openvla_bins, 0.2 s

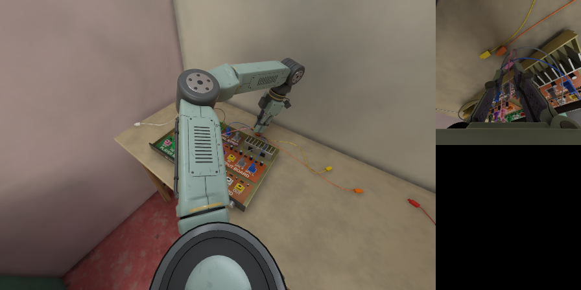R 180 -83 706, -26 67 69, 18 74 -65, 21. Base. Camera 548, 0 -67 -75

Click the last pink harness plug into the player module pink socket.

128 128 128 128 128 128 0 128 128 128
